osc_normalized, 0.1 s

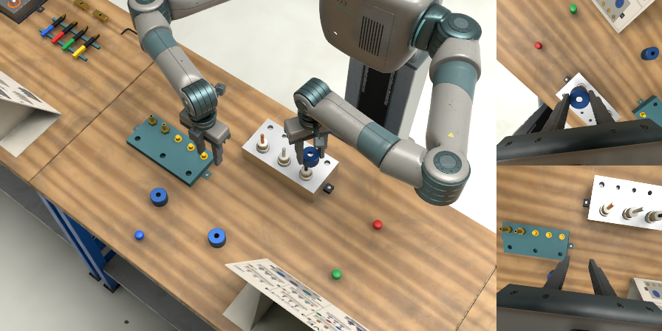R 602 -141 161, 0 0 -100, 0 100 0, 48. L 453 81 180, -1 1 -100, 82 -57 -1, 47. Base. Camera 1227 569 1701, -37 -34 -86, -62 78 -4

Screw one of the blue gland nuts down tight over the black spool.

[0.000, 0.000, 0.000, 0.000, 0.000, 0.000, 0.26, -0.003, -0.007, -0.026, 0.000, 0.000, 0.000, 0.42, 0.000, 0.000, 0.000]
